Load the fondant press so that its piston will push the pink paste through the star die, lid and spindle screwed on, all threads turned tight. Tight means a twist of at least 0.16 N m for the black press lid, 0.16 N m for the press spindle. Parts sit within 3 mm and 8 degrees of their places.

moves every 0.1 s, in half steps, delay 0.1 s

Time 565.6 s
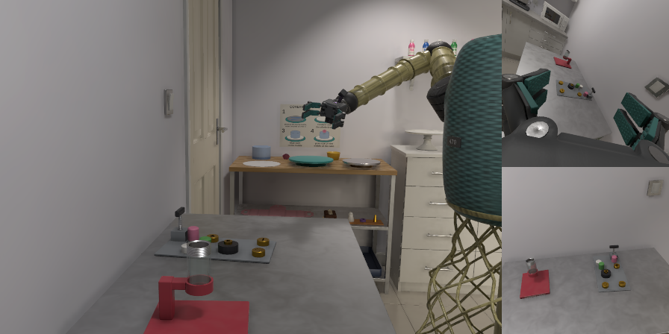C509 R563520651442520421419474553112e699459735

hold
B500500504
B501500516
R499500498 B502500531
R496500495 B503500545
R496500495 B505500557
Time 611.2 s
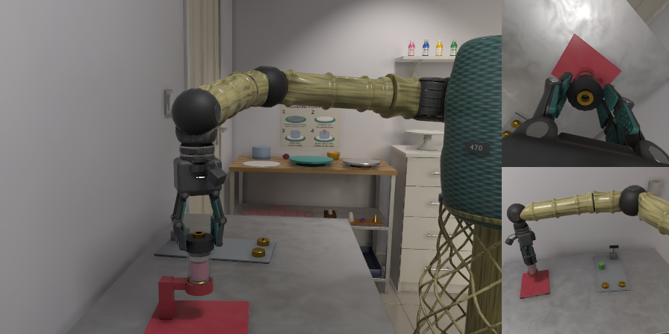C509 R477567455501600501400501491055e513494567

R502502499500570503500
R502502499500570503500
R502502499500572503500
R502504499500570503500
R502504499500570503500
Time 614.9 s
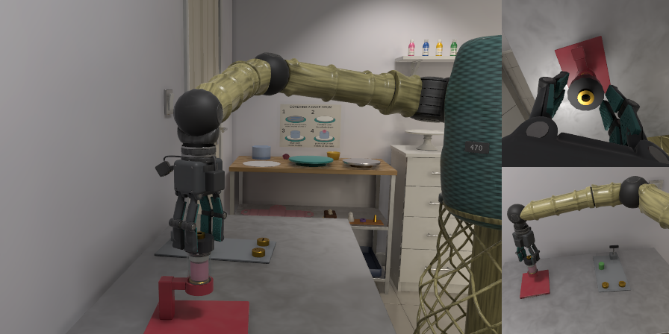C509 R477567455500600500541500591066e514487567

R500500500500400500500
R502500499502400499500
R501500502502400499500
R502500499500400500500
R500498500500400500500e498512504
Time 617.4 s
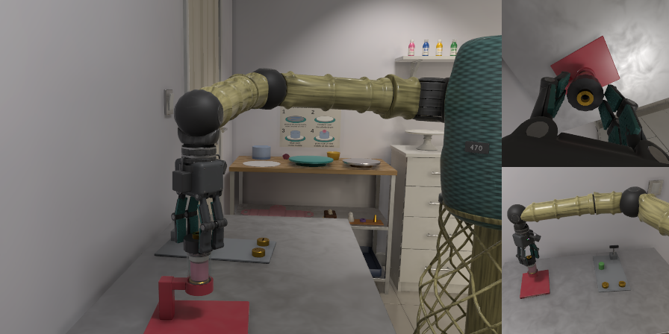C509 R477567455499600500571501429055e513496568

R502498499500502500500
R502498499500512500500
R502498499499542498494
R502498499500576500500
R502498499500596500500
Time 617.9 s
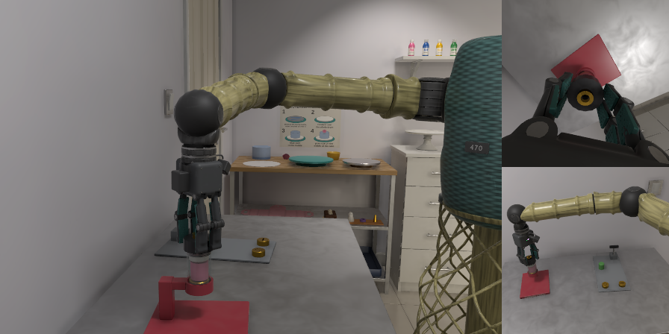C509 R477567455499600501538501407055e513495568

R502498499497600500500e499500498
R502498499498600501500
R502498499498600501500
R502498499498600501500
R502498499498600501500
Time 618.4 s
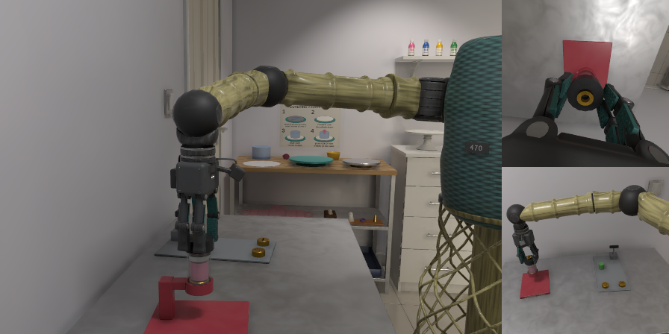C509 R477567455501600501446501416055e513494567

R502498499498600501500e500498503
R502498499497600502500
R502498499498600504500
R502498499498600504500
R502498499498598504500
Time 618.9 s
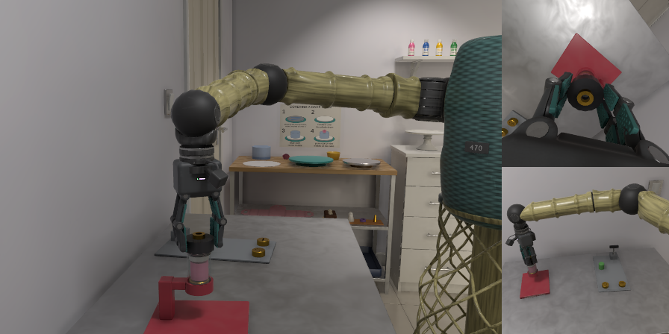C509 R477567455502600500400502495055e513493567

R502498499500600503500
R502498499500600503500e499498498
R502498499501598504500
R500500497501598504500e507462492
R500500497501602504500e517418479
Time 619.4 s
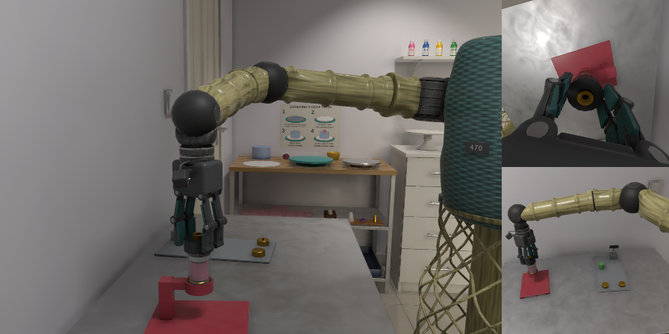C509 R477567455502600499430502572055e514489567

R502500499501604502500e527392463
R500500500501608502500e535392457
R500498500501606502500
R499498498501606502500
R497498500501604502500e517466479
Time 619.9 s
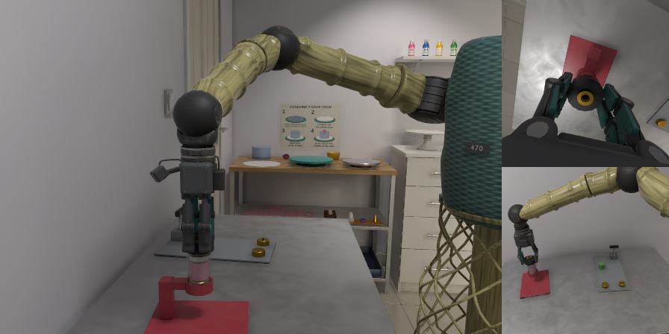C509 R478567455501600499522501597055e520468560

R498498501501600502500
R498498501501568502500
R498498501501534502511
R498498501501514502500
R500498500501506502500
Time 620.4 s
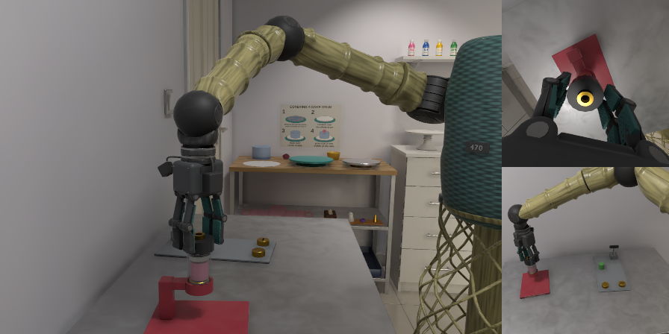C509 R477567455500600500570500571066e522463557

hold
R502500499500500500500
hold
hold
R500498500500494500500
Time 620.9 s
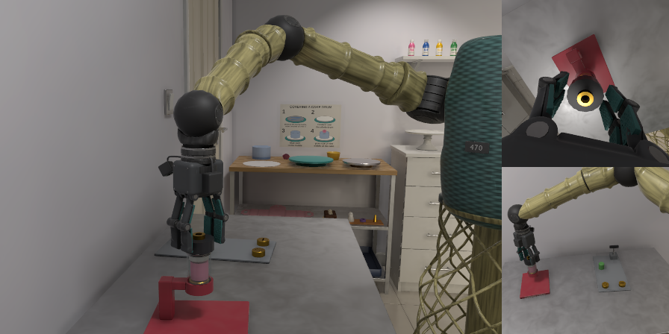C509 R477568455500600500570500571066e522463556

R502498499500484500500
R502500499500450500500
R500500500502414499500
R498500501502398499500
R502500499500396500500
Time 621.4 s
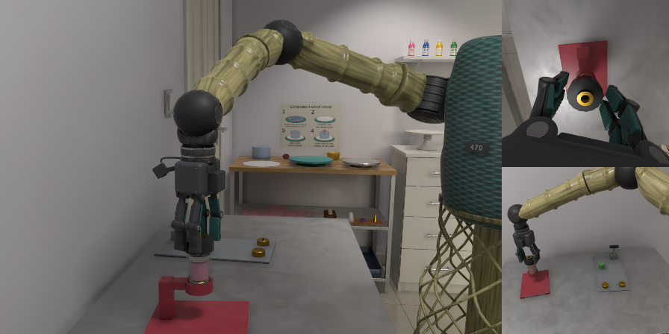C509 R477567455500600500511500599066e520468559

R503500500500396500500
R502498499502394499500
R502500499502396499500
R502502499500398500500
R500500500500396500500
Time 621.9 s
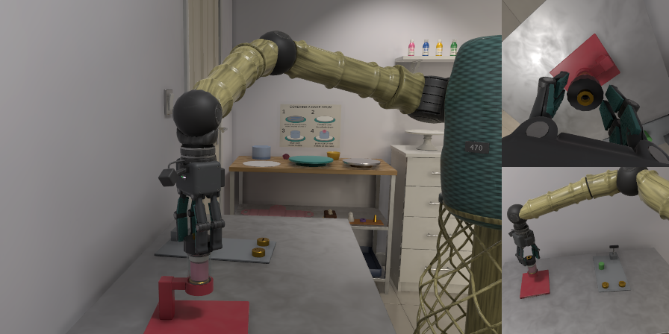C509 R477567455500600500430500571066e518474562

R501500502502394499500
R500500500502396499500
R502500499500396500500
R502500499500396500500e492526509
R500500500502396499500
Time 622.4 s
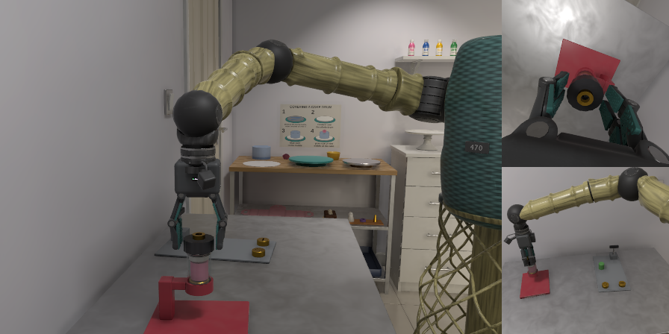C509 R477567455500600500402500480066e516480564

R500500500502394499500
R502500499500396500500
R502498499500396500500
R502498499502396499500
R500500500502398499500
